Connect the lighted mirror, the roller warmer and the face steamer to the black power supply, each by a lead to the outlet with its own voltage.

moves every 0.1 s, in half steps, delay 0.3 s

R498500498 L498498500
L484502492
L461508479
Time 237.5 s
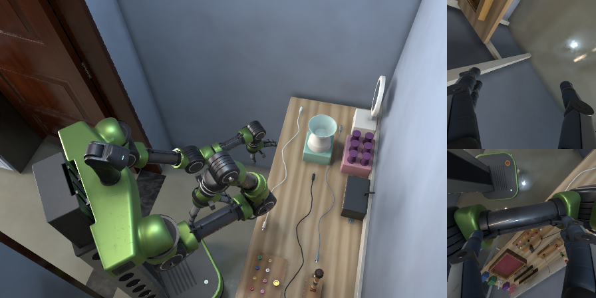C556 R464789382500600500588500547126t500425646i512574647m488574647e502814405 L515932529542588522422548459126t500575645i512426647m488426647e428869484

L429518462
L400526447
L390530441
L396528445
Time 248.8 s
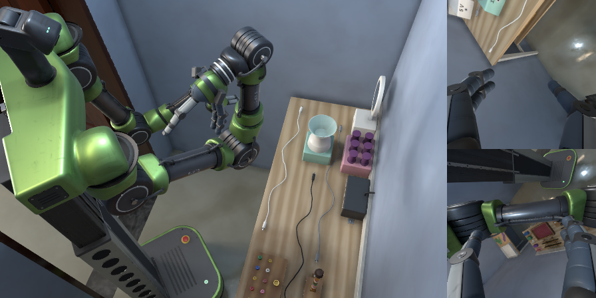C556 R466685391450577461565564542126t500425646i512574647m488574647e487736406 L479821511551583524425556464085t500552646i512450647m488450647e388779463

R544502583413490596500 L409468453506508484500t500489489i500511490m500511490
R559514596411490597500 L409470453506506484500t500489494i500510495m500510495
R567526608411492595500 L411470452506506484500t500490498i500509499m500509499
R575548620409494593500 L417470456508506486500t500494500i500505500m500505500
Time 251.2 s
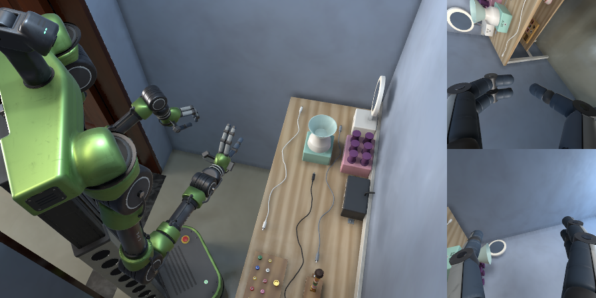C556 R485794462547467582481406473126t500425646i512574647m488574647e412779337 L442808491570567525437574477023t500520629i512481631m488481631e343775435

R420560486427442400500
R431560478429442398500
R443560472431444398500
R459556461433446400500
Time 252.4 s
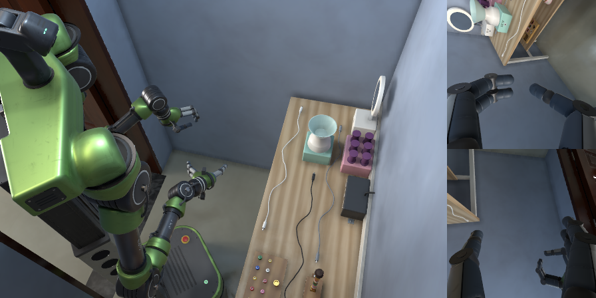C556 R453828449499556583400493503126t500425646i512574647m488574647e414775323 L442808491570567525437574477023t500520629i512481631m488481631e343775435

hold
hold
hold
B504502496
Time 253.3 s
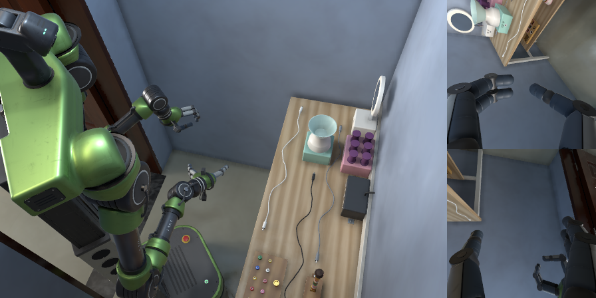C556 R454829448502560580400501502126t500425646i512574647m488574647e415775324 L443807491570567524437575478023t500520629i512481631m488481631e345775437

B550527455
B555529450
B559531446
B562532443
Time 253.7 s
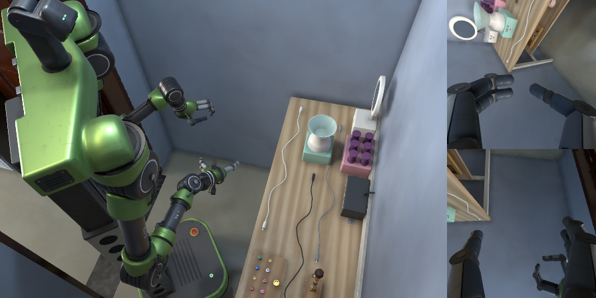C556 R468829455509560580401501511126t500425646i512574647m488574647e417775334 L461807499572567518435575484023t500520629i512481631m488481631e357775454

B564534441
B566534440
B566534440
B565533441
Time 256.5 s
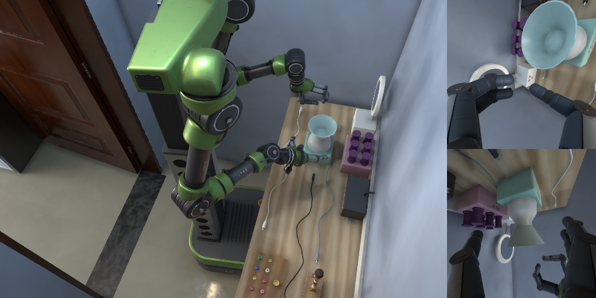C556 R555829465549560563420500561126t500425646i512574647m488574647e449775388 L572808507571567478436574519023t500520629i512481631m488481631e460775521

E570544
hold
hold
hold
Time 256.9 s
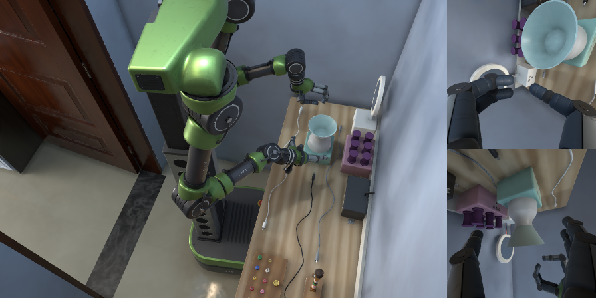C556 R556829465549560563420500561126t500425646i512574647m488574647e449775388 L572808507571567478436574519023t500520629i512481631m488481631e460775521

hold
hold
hold
R508510515t500502500i500499500m500499500
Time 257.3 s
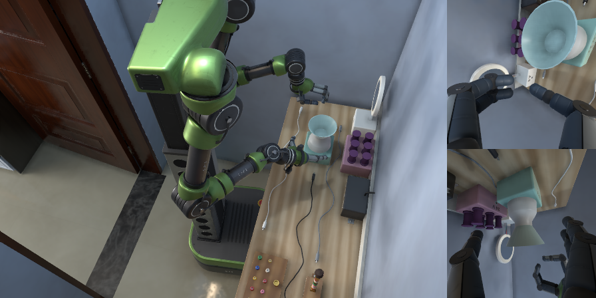C556 R555829465549560563420500561126t500425646i512574647m488574647e449775388 L572808507571567478436574519023t500520629i512481631m488481631e460775521

R521524529t500505500i500495500m500495500
R537544553500498500500
R547558567i500498500m500498500
R553564577t500510503i500493502m500493502
R553564575500498502500t500501500i500500499m500500499
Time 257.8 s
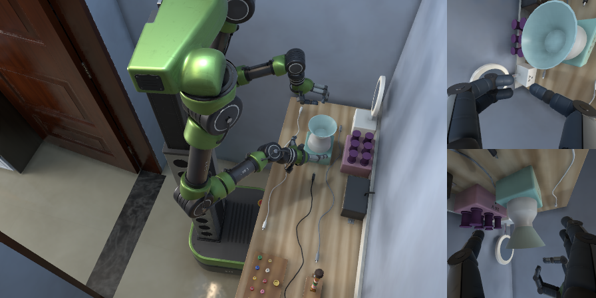C556 R557831467549560564420500561125t500428646i512571647m488571647e451775389 L572808507571567478436574519023t500520629i512481631m488481631e460775521

R548558569t500510503i500492502m500492502
R542552560t500517502i500487502m500487502
R535546551t500497498i500502499m500502499
R529538542t500491497
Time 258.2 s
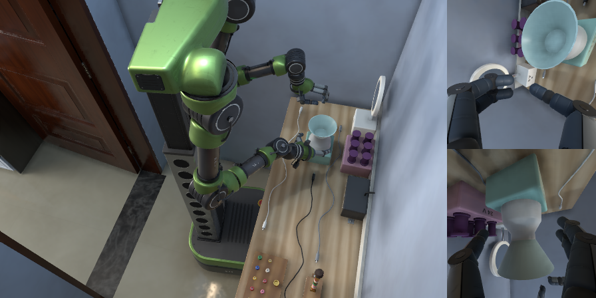C556 R565841479548560564420500560115t500434647i512566647m488566647e462779397 L572808507571567478436574519023t500520629i512481631m488481631e460775521

R522530533
R516520522
R508512513
hold
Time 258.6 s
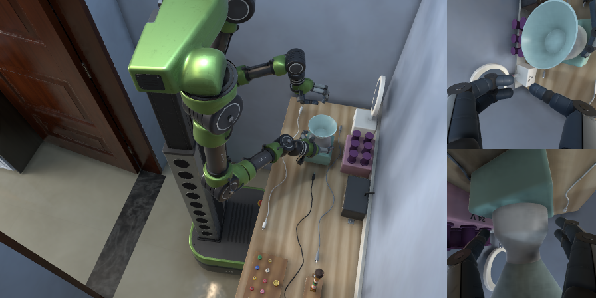C556 R571848487547560564420500559114t500434646i512565647m488565647e472781405 L572808507571567478436574519023t500520629i512481631m488481631e460775521

hold
hold
hold
hold
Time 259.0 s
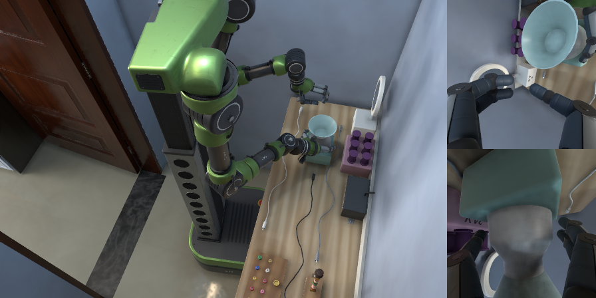C556 R572850489547560564420500559120t500431645i512568647m488568647e475781408 L572808507571567478436574519023t500520629i512481631m488481631e460775521

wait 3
Rt500505500i500495500m500495500
hold
Rt500505500i500495500m500495500
Rt500505500i500495500m500495500
Rt500505500i500495500m500495500
Rt500505500i500495500m500495500
Rt500505500i500495500m500495500
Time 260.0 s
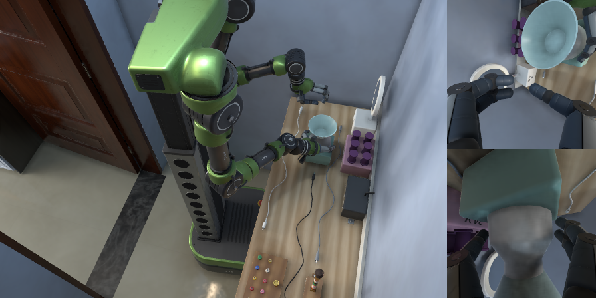C556 R572850489547560564420500559110t500436646i512563647m488563647e475781409 L572808507571567478436574519023t500520629i512481631m488481631e460775521

Rt500505500i500495500m500495500
Rt500505500i500495500m500495500
Rt500505500i500495500m500495500
Rt500499500i500499500m500495500
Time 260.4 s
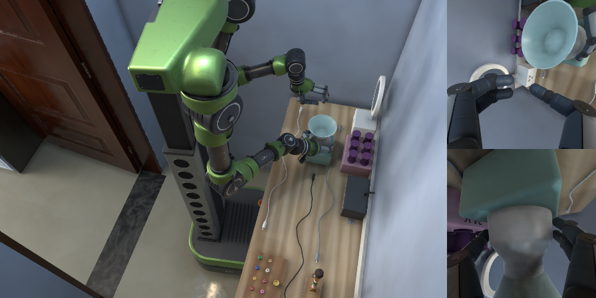C556 R572850489547560564420500559099t500442646i512557647m488557647e475781409 L572808507571567478436574519023t500520629i512481631m488481631e460775521

Rm500495500
Rm500499500
Rt500511501i500493501m500494501
Rt500520500i500486501m500487500
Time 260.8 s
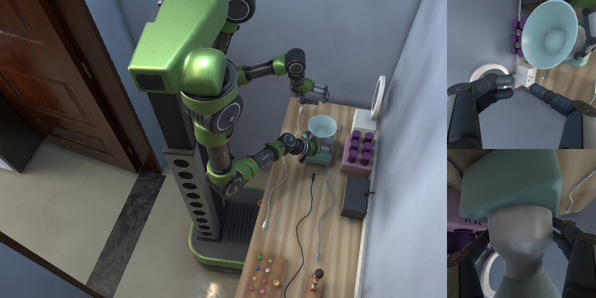C556 R572850489547560564420500559093t500443645i512555646m488551646e475781409 L572808507571567478436574519023t500520629i512481631m488481631e460775521

Rt500527499i500480500m500481500
Rt500525499m500481499
Ri500479500m500480499
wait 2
R491498506500502498500
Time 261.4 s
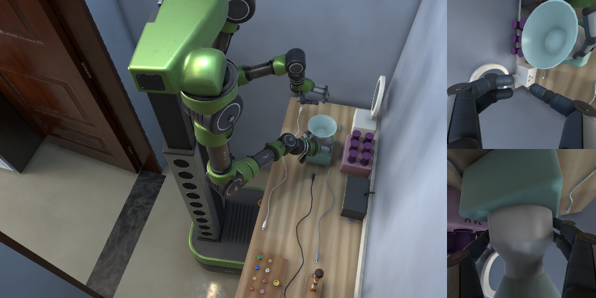C556 R572850489547560565419500559088t500446645i512553647m488550647e475781409 L572808507571567478436574519023t500520629i512481631m488481631e460775521

R478498516500506498500
R464498528500510500500
R452498540500514500500
R445500549500514500500t500528499i500485499m500486499
R440500556500514500500i500488499m500489499
R441500558500514502500i500486499m500487499
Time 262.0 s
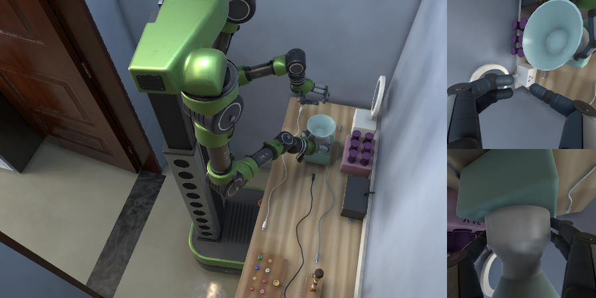C556 R571850490549560563421500561088t500443645i512550647m488547647e475781408 L573808507571567478436574519023t500520629i512481631m488481631e460775521

R443500558502512502500
R451502550503510504500
Rm500489499
hold
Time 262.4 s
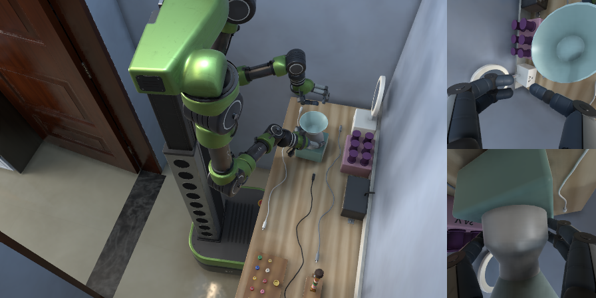C556 R563849496556560557427502569088t500439644i512546647m488543647e476781410 L573808506571567478436574519023t500520629i512481631m488481631e460775521

R487504518
Rt500530500m500487499
Ri500484500m500485499
hold
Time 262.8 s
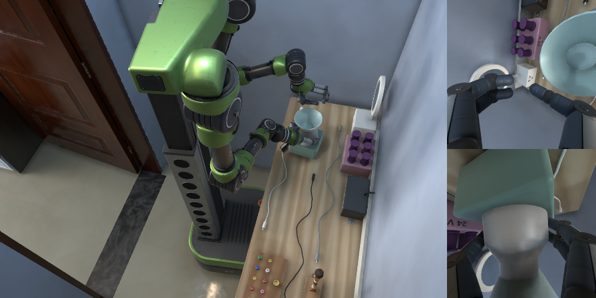C556 R559849500557560555430501571088t500441644i512548647m488544647e478781412 L573808507571567478436574519023t500520629i512481631m488481631e460775521

hold
R494498503t500514501i500492500m500492500
R494498501t500499500i500499500m500499500
Rt500498500i500501500m500501500
